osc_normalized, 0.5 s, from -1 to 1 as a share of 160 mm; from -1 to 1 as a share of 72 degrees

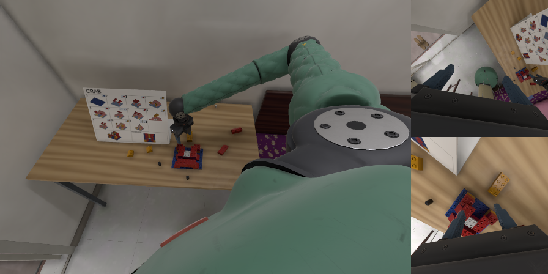R 587 -287 823, 0 0 -100, 18 -98 0, 65. L 733 323 1315, 0 0 -100, 0 -100 0, 110. Head -39 54. Camera 119 -46 1552, 44 -37 -82, -63 -78 1

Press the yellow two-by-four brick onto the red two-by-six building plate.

[0.178, -0.262, -0.103, -0.003, -0.004, -0.480, -0.19, 0.001, -0.001, 0.000, 0.000, 0.000, 0.000, -1.00, 0.000, 0.000]
